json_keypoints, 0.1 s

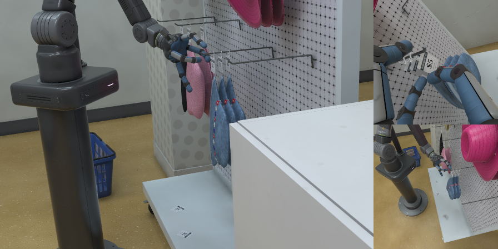R 470 166 888, 92 -20 -34, -34 7 -94, 150, tips 0 -57 147, -8 0 132, 0 114 129, -34 0 147. Camera 1366 -1437 1298, -49 81 -32, 87 49 -7
{"arm": {"points": [359.8, 189.8, 929.3, 498.6, 159.7, 967.8, 441.3, 172.4, 808.1], "thumb": [0.0, -57.0, 146.8], "index": [-7.5, 0.0, 131.8], "middle": [0.0, 113.5, 129.1], "ring": [-33.8, 0.0, 147.0]}}

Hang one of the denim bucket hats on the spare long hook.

{"arm": {"points": [375.9, 190.7, 929.3, 516.7, 172.8, 967.8, 458.6, 180.4, 808.1], "thumb": [0.0, -57.2, 146.7], "index": [-7.8, 0.0, 131.5], "middle": [0.0, 114.6, 127.9], "ring": [-33.5, 0.0, 147.0]}}
